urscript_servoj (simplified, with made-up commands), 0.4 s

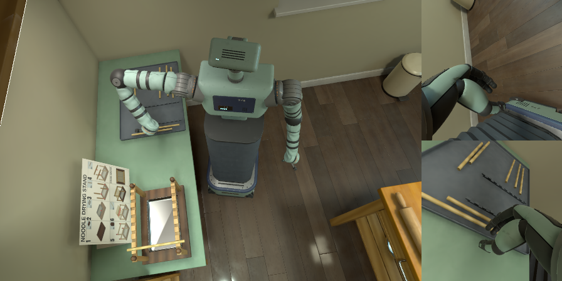R joints -23 97 -38 127 85 -73 -120, 71 -473 882, 21 -13 -97, -98 -3 -21, 22, tips 13 22 104, 18 56 105, 3 57 105. L joints -12 16 -10 46 38 -69 148, 39 354 555, 5 -40 -92, 79 -55 28, 30, tips 13 -18 104, 17 -61 105, 3 -60 105. Torso joints 369. Base. Camera 723 39 2300, -40 -11 -91, -12 99 -6
right: servoj([-0.3956, 1.6918, -0.6670, 2.2079, 1.4809, -1.2730, -2.0895])
right: rq_move(186)
right: set_thumb([0.013, 0.022, 0.104])
right: set_index([0.018, 0.056, 0.105])
right: set_middle([0.003, 0.057, 0.105])
left: servoj([-0.2128, 0.2857, -0.1664, 0.8093, 0.6638, -1.1969, 2.5910])
left: rq_move(160)
left: set_thumb([0.013, -0.018, 0.104])
left: set_index([0.017, -0.061, 0.105])
left: set_middle([0.003, -0.060, 0.105])
set_torso([0.369])
set_base([0.000, 0.000, 0.0000])

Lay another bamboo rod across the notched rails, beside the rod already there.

right: servoj([-0.4528, 1.6025, -0.7419, 2.1316, 1.4836, -1.3973, -2.3594])
right: set_thumb([0.012, 0.022, 0.105])
left: servoj([-0.2118, 0.2855, -0.1664, 0.8073, 0.6638, -1.1962, 2.5905])
left: rq_move(161)
set_base([0.000, 0.000, -0.0002])
